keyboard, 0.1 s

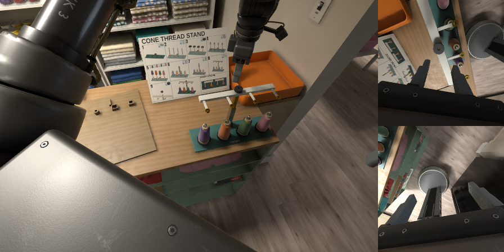R 346 254 91, 0 100 0, 87 0 -49, 110. L 156 361 471, 0 100 1, -31 1 -95, 46. Base. Head 29 54. Camera 1523, 0 81 59, 100 0 0

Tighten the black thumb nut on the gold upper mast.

L> a6 r2 s2
